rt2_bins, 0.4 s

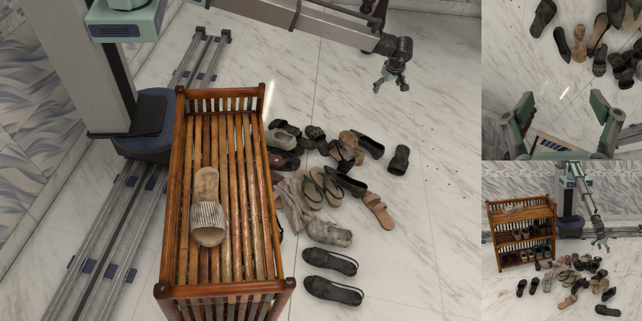R 1058 -102 494, 17 26 -95, -95 -22 -23, 86. Base. Camera 436 -1170 1386, 0 61 -79, 100 -1 0

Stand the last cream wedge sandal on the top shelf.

0 128 128 94 128 128 128 25 128 128 128
